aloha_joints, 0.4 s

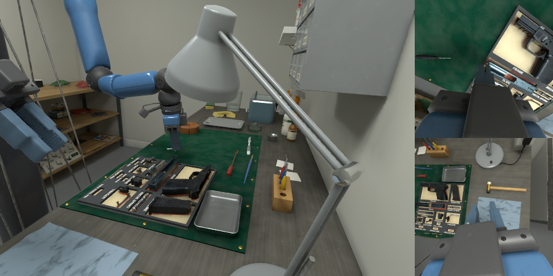R joints 27 -6 131 25 -92 -32, 468 -306 241, 62 15 -77, 24 -97 0, 27. L joints -15 7 94 -8 -99 32, 484 136 77, 8 12 -99, 32 -94 -9, 3. Torso joints 845. Base. Camera 765 -539 374, -23 91 -34, 96 26 5
[-0.266, 0.126, 1.646, -0.134, -1.726, 0.566, 0.03, 0.464, -0.112, 2.291, 0.430, -1.609, -0.561, 0.29, 0.845, 0.000, 0.000, 0.000]

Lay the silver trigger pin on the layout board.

[-0.538, 0.113, 1.665, -0.203, -1.802, 1.221, 0.00, 0.465, -0.111, 2.290, 0.431, -1.609, -0.561, 0.29, 0.845, 0.000, 0.000, 0.000]
